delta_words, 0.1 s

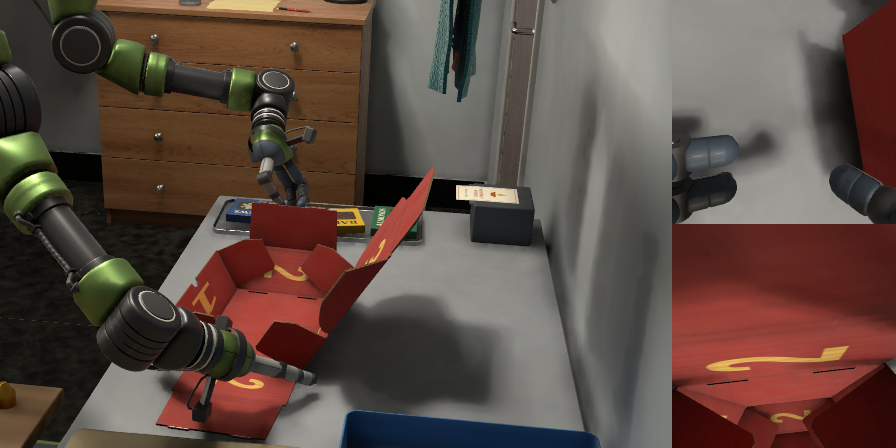R -112 688 1132, 11 64 76, -98 -3 17, 126, tips 0 -103 127, 12 102 129, -12 102 129. L -59 620 1547, 30 81 -49, -37 -38 -85, 48, tips 0 33 129, 12 -32 131, -12 -32 131. Camera 1486, 1 38 92, 100 -3 0

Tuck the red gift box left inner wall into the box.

R right 1 up 1t500500500i500500500m500500500 L right 0 open 1t500500501i500500500m500500500
